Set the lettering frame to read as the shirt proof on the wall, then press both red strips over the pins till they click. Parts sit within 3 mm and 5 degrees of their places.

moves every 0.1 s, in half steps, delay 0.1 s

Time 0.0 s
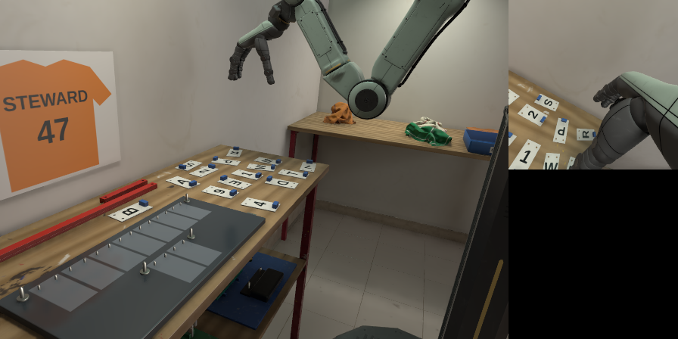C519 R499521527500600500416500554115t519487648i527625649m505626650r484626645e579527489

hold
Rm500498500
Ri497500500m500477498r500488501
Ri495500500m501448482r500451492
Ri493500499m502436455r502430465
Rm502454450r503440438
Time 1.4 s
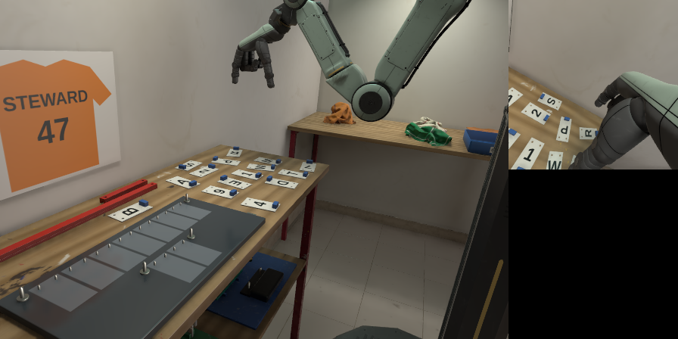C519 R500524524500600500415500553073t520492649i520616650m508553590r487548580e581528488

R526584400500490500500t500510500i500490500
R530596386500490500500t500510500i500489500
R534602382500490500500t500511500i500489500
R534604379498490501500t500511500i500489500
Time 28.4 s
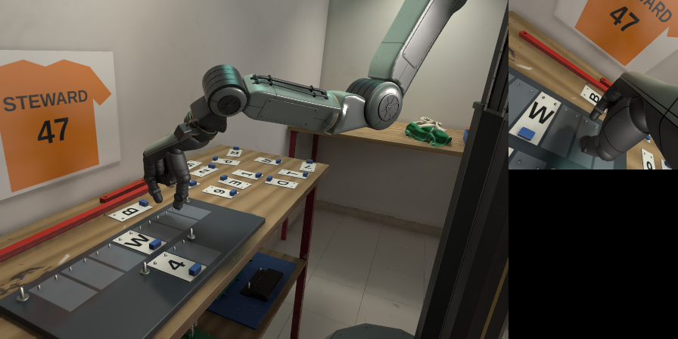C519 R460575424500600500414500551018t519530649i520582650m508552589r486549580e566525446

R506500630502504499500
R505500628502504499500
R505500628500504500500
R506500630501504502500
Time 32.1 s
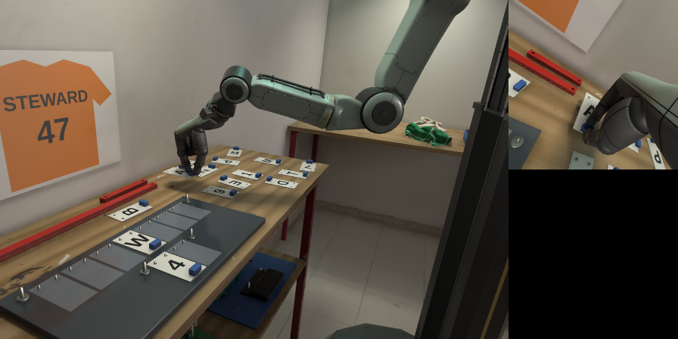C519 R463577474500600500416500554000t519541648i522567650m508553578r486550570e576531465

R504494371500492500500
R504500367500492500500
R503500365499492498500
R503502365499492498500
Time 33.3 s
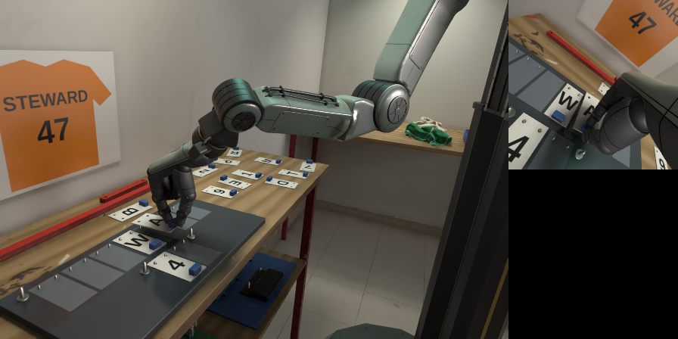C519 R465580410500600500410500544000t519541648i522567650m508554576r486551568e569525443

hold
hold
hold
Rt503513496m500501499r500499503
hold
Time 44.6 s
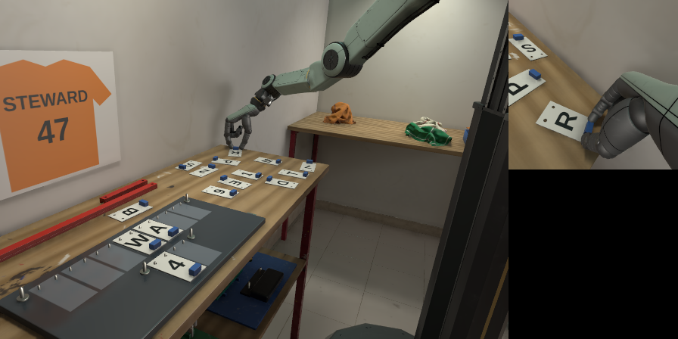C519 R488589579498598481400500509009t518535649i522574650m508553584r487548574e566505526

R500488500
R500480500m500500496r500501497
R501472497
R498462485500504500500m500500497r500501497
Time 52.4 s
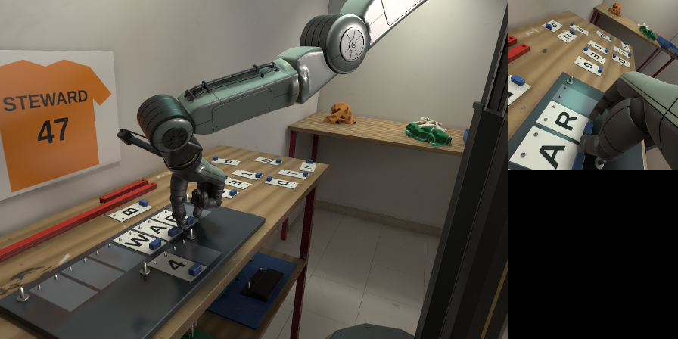C519 R471584421486599508550500587016t520531648i520582650m508553584r487548579e537496426

R500468504m500500503
R495464515m500501502
R492468530
R488480558500498500500
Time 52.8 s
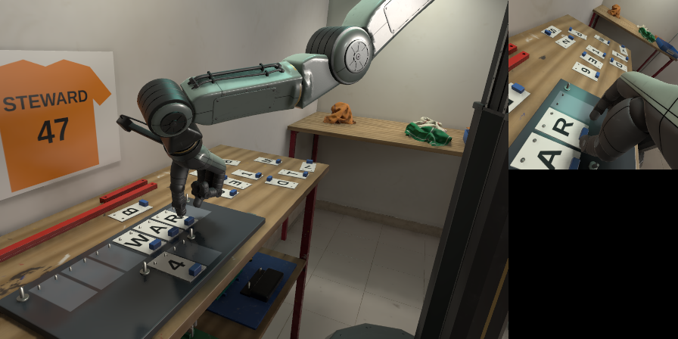C519 R471578423486599508550500587017t520531648i520582650m508552589r487549579e541501429

R487494587
R497500607500496500500
R510502613501496502500
R530502608503496501500
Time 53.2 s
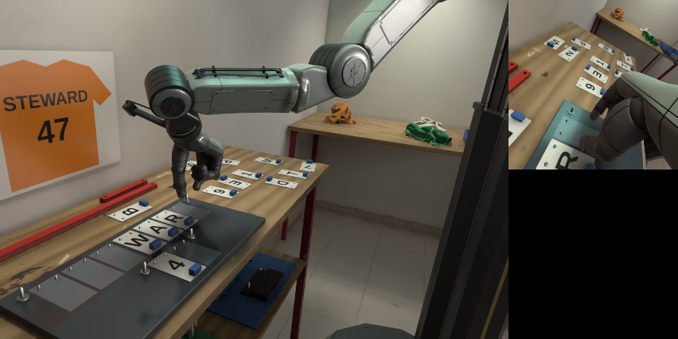C519 R469575440486599507548501588017t520531648i520582650m508552589r487549579e545510439

R545500599503496501500
R557500591504496502500
R569502587504496502500
R579502585501496502500
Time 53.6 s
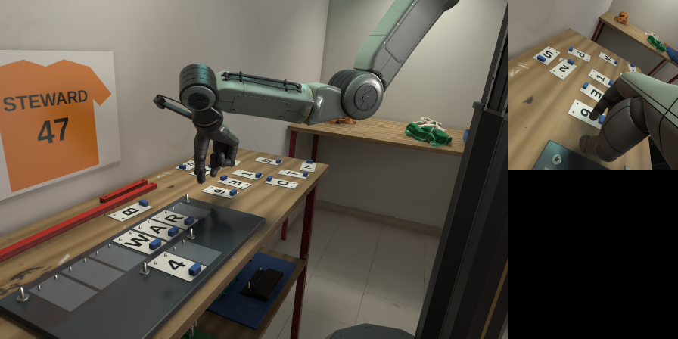C519 R478575462485599507545501589017t520531648i520582650m508552589r487549579e559522452

R592502583501496502500
R599502583503494501500
R599502583503494501500
R595504580503496501500
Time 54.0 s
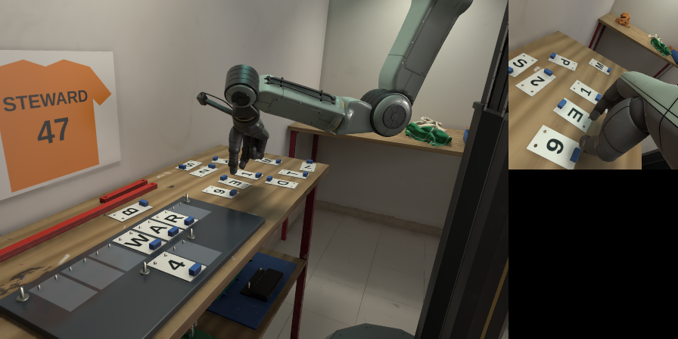C519 R497575481483598506541501591017t520531648i520582650m508552589r487549579e582532461

R581510577
R564520567503498501500
R541532548
R521540527
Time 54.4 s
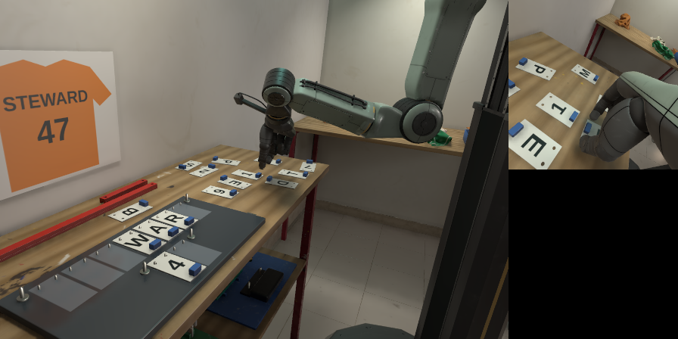C519 R515577497482598506539501592017t520531648i520582650m508552589r487549579e602536466

R507532512502500499500
R502522503
hold
hold
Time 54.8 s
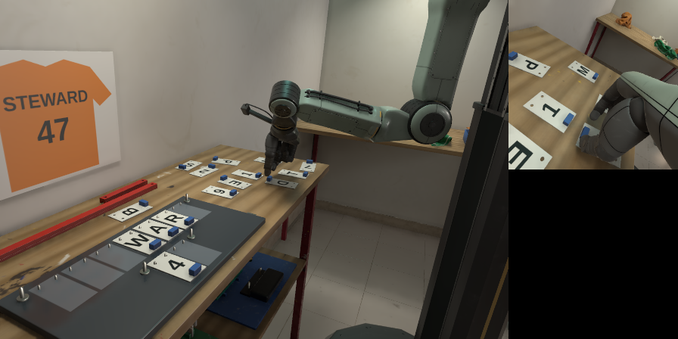C519 R518584501482598507538501592017t520531648i520582650m508552589r487548579e606536466

hold
R502508499t500501501
R502516499t500499500i500501500
R500518500t500503500i500497500m500500499r500500499
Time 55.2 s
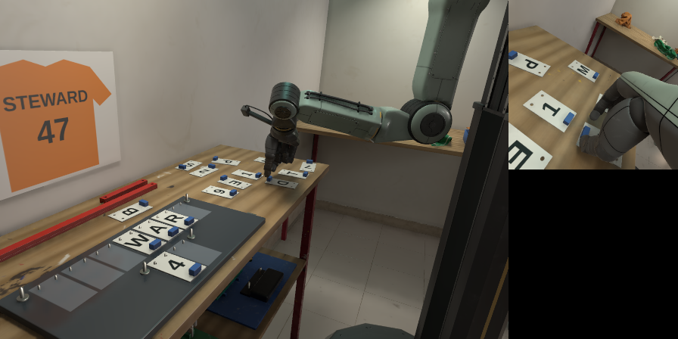C519 R518585501483598507538500592017t520531648i520582650m508552589r487548579e606536466

R498516501t500501500i499500500m499500500r500500501
R500512500t500503500i500497500
R500508500t500503500i500497500r499500500
Rt499500500i500500501r500500499
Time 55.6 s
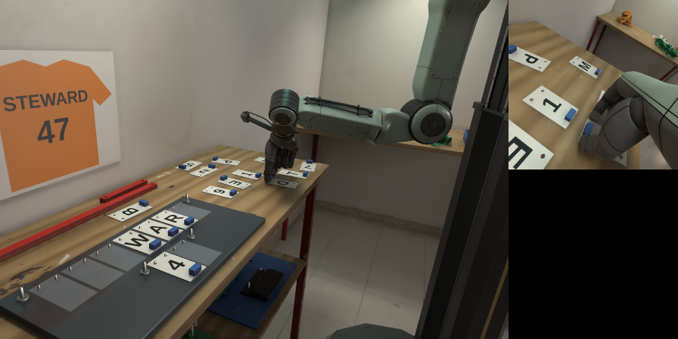C519 R518589501483598507539500592015t520533648i520581650m508552589r487548580e606536466

Ri500501500r500500499
Rt500505499i501495499m500500499
Rt500500501i500498500m500500501r500500501
hold
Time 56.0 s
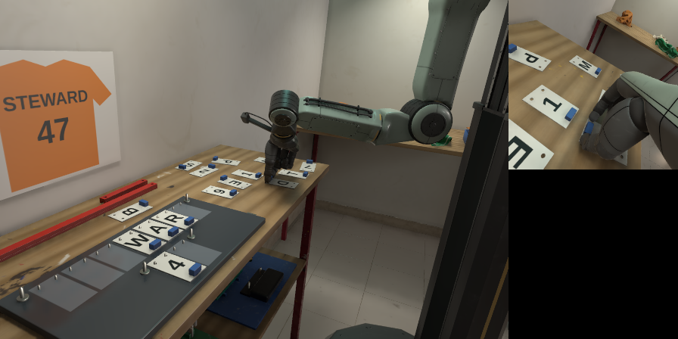C519 R518589501483598507539500592010t520535648i521578650m508552589r486548579e606536466

Rt500502500i500498500
Rt500505500i500495500
Ri500495500
R500500500t500502500i499500500
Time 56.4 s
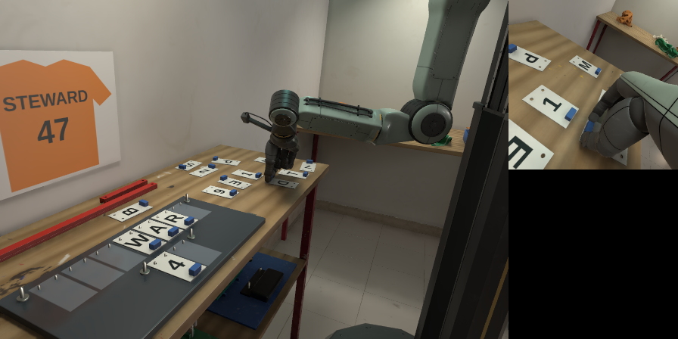C519 R518589501482598507539500592008t520537649i521576650m508552590r486548580e606536466

Rt500504498i501495498m500500499r500500499
Rt501509497i502490497m500500496r500500496
Rt501512496i502487496
Rm500500496r500500496
Rt501512497m500500496r500500497
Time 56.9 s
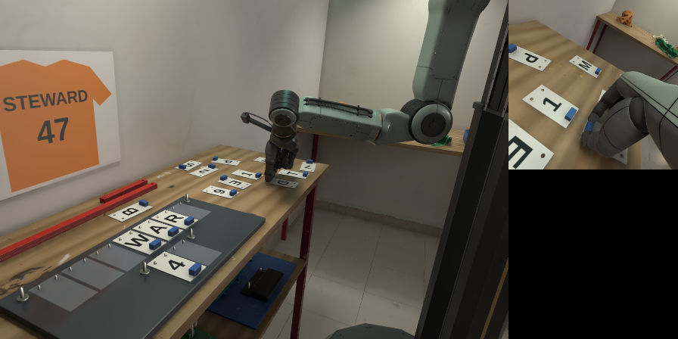C519 R518589501483598507539500592006t520538648i521574650m508552587r486549577e606536466

Rt501508498i501492498r500500497
R500494500t500504499i500496499m500500496r500501497
R500488500m500500496r500501497
R500480500i501495499r500501497
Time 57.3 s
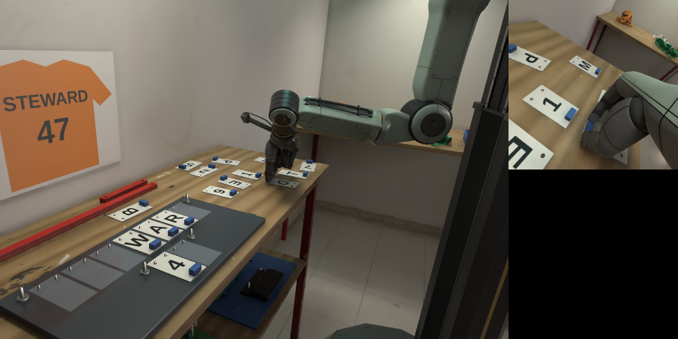C519 R518588501483598507539500592006t520538648i521575650m508552583r486549573e606536466

R499470498502498499500t501505499m500501497r500501498
R497462495502492499500
R494458490500486500500
R488462479500472500500
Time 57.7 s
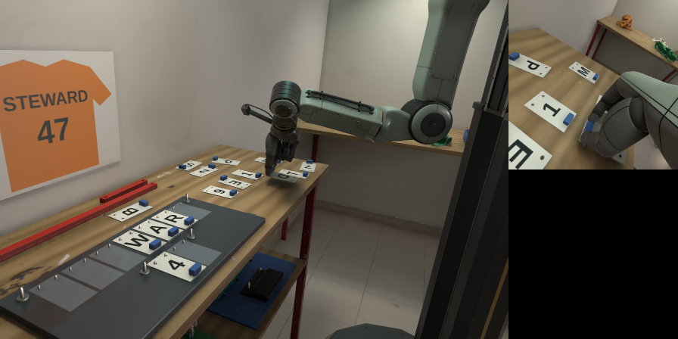C519 R518582501483598507536500593007t520538648i521575650m508553579r486550570e606536466

R481468469500458500500
R476482461500448500500t501506499
R473494458500442500500t501507498i501493498r500501499
R471500456500438500500t501509498i501492498m500500499r500501498
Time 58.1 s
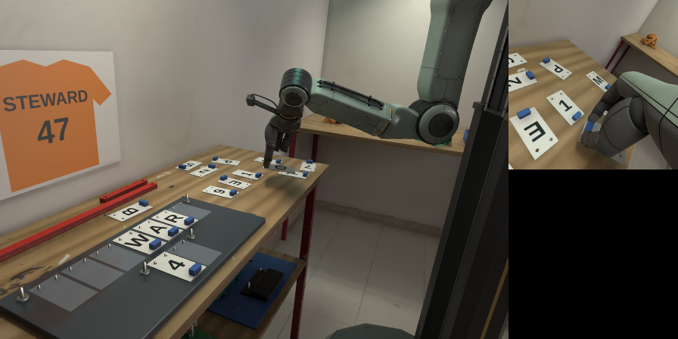C519 R514575494482598502507499600007t520538648i521575650m508554578r486550570e611536466

R470502455498438501500t501510497i501491497m500500498
R470500455499438503500t501511497i501489497
R470500455499438503500t501512497i501488497r500500499
R470500455498438501500
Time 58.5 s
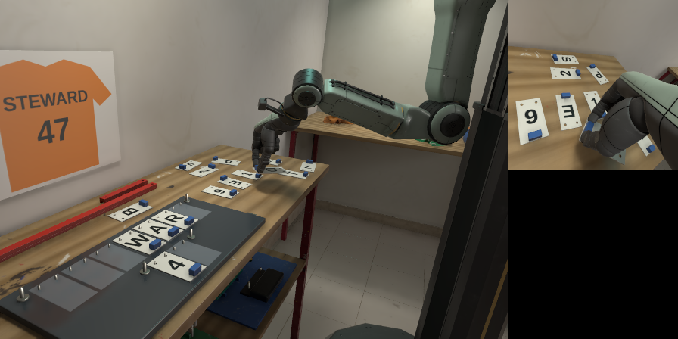C519 R507575484483598494461499592006t520538648i521575650m508554577r486551568e617535466

R470500455498438501500i502488496m500501499
R469500456498438501500
R469502456498436501500
R469502456498438501500
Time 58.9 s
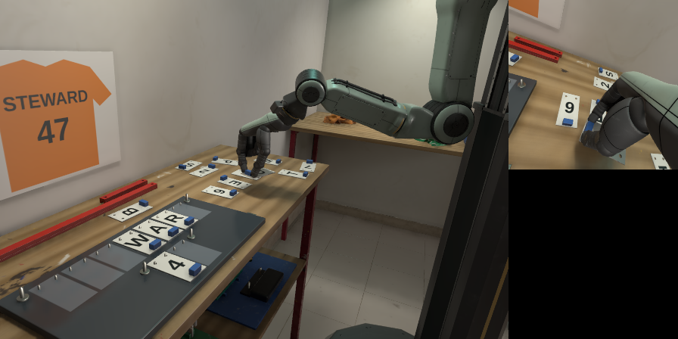C519 R501575474488598487424500564007t520538648i521574650m508554576r486551568e618535466

R470500455498438501500
R470500455498438501500
R468500454497438499500
R468500454497438499500
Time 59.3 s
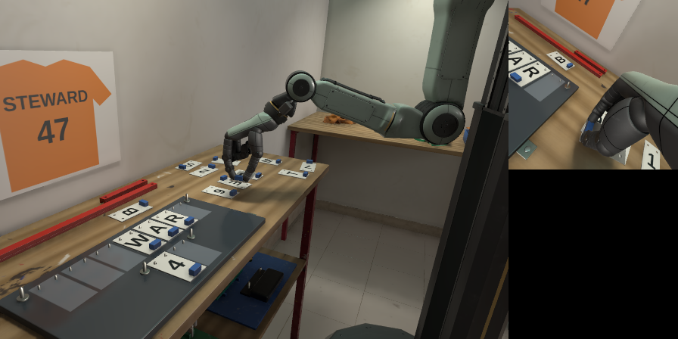C519 R495576463496598483402500522007t520538648i521574650m508554576r486551568e612536465

R468500454497438499500
R468500454497438499500
R467500452498438501500
R467500452498438501500
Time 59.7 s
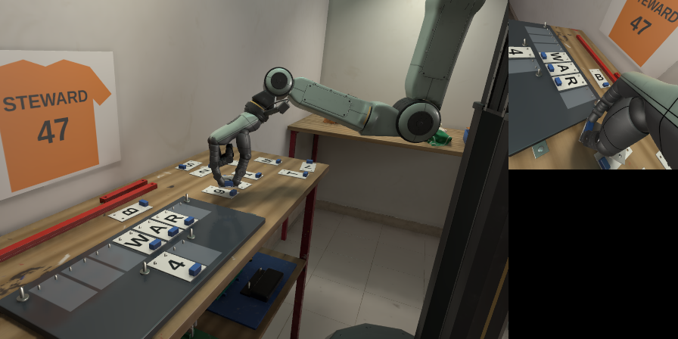C519 R488576453505598483403500475007t520538648i521574650m508554576r486551568e598535467

R468498451499438498500
R469498453499438498500
R469500453497438499500
R471500456497444499500
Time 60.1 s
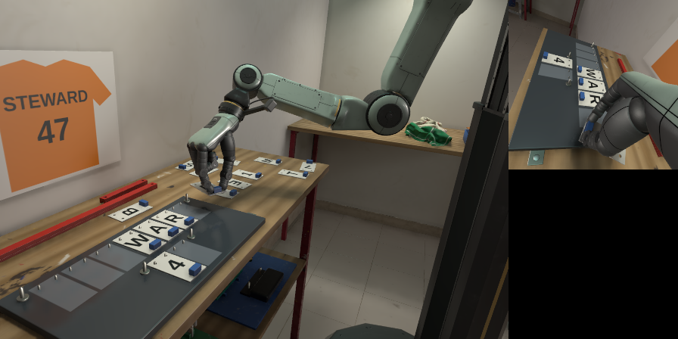C519 R482576443512598487425501434007t520538648i521574650m508554576r486551568e579532468

R477500462499452498500
R485512474499466498500
R491522485500480500500
R496524493500492500500
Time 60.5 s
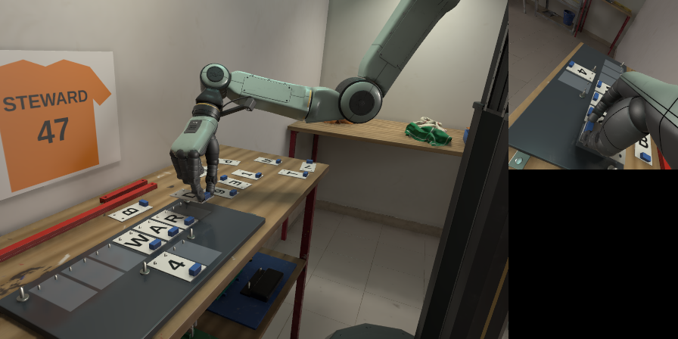C519 R477577435517598492454500411007t520538648i521574650m508554576r486551568e563525467

R500518500
R501510502t502510497i501491497
Rt502506499i501495499
Rt501505499i500496499m500499501r500500501
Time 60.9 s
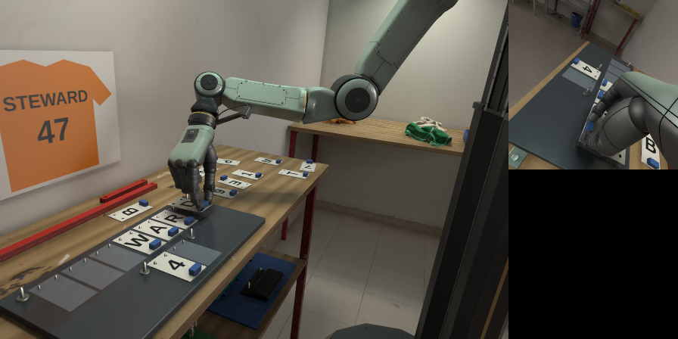C519 R476581434517598492457501410007t520538648i521575650m508554576r486551568e561524467

Rm500499502
Ri501495499r499499503
hold
Rr500499502
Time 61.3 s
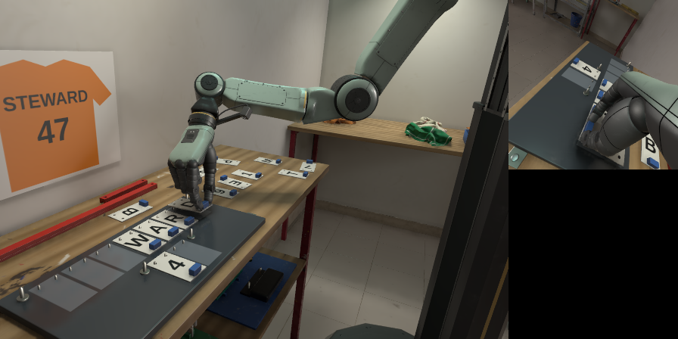C519 R476581434517598492457500410007t520538649i521575650m508553577r486551569e561524467

Rr500499501
hold
Rr500499501
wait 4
R498500501
R498500504501500502500
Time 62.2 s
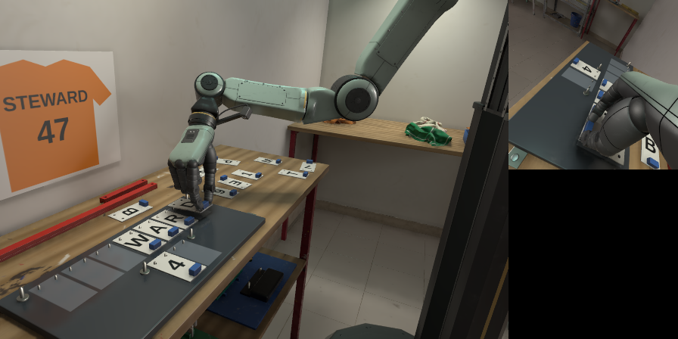C519 R476581434517598492457500410007t520538649i521575650m508553577r486549572e561524467

hold
R500502500
R500508500
R500512500
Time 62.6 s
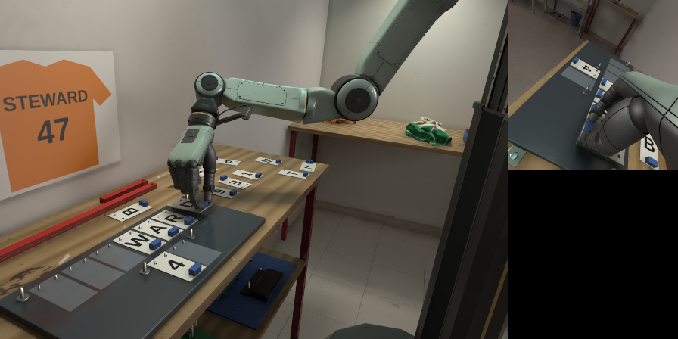C519 R476581434516598493457501410007t520538649i521575650m508553577r486549572e561524467

R500516500
R500516500
R500510500
hold
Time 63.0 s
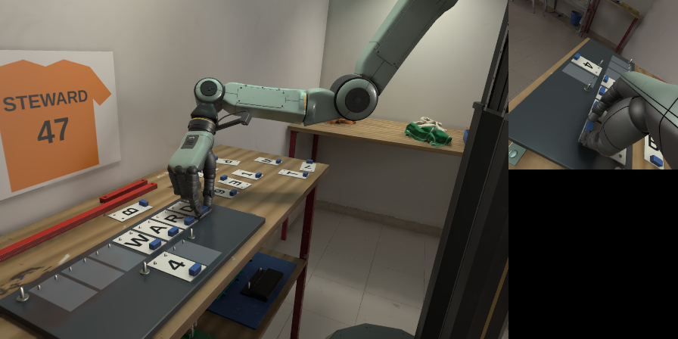C519 R476585434517598493457501410007t520538649i521575650m508553577r486549572e561524467

hold
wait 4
R503500501
hold
R500500500
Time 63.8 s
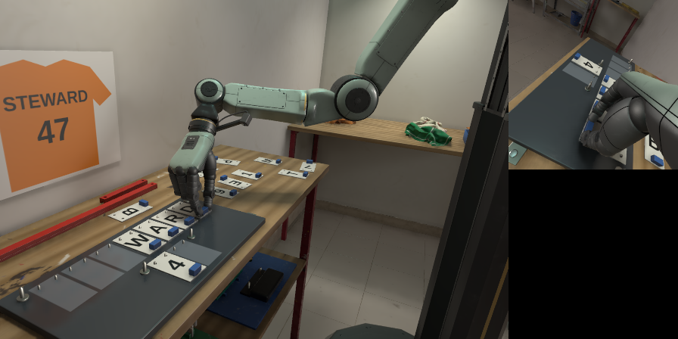C519 R476585435516598493457501410007t520538649i521575650m508553577r486549572e561525467

hold
Rt500503499i500497499
Rt499500500i500499500
Rt500499500i500501500
hold
Rt501499500i500501500
Rt501499500i500502500
